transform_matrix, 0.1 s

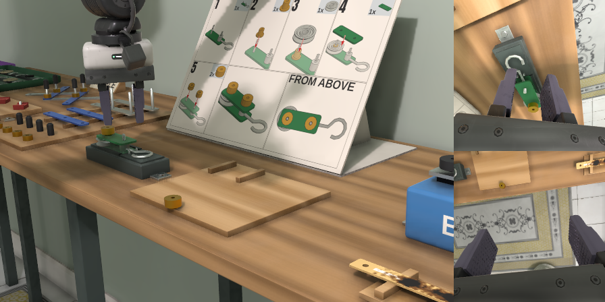R 446 36 306, -5 40 -92, 100 5 -3, 94. L 152 188 94, 0 0 -100, -50 -87 0, 34. Camera 940 -272 291, -74 61 -28, 65 76 -4
right matrix: -0.036 0.998 -0.046 0.446 0.915 0.051 0.400 0.036 0.402 -0.028 -0.915 0.306; gripper: 0.094
left matrix: 0.869 -0.495 -0.002 0.152 -0.495 -0.869 0.001 0.188 -0.002 0.000 -1.000 0.094; gripper: 0.034

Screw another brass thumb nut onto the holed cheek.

left matrix: 0.979 -0.202 -0.002 0.184 -0.202 -0.979 0.000 0.180 -0.002 0.000 -1.000 0.092
